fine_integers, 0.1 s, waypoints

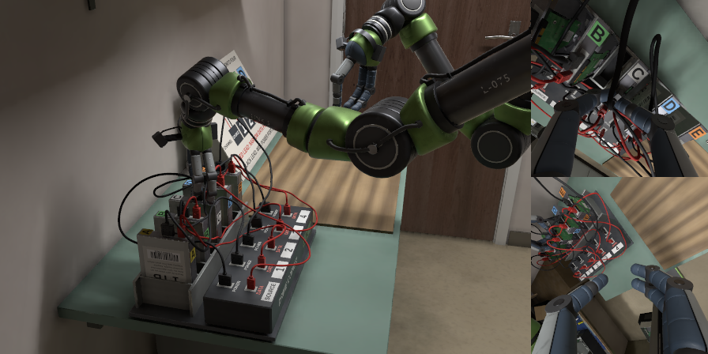R 471 -222 309, 27 27 -92, -52 -76 -38, 31, tips 0 -25 145, 12 24 147, -12 24 147. L 729 -10 178, -1 9 -100, 60 -79 -8, 12, tips 0 1 142, 12 -13 144, -12 -43 147. Base. Camera 330 953 690, 24 -87 -43, -97 -25 -2
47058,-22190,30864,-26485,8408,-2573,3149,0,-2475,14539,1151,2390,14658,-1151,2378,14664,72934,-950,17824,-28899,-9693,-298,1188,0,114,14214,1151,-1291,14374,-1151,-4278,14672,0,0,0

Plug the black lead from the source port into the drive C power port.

47003,-22192,30868,-26468,8378,-2496,3133,0,-2484,14513,1152,2376,14621,-1151,2392,14622,72860,-1014,18115,-28884,-9685,-378,1023,0,1614,14414,1152,-2891,14674,-1152,-2678,14672,-3,52,1
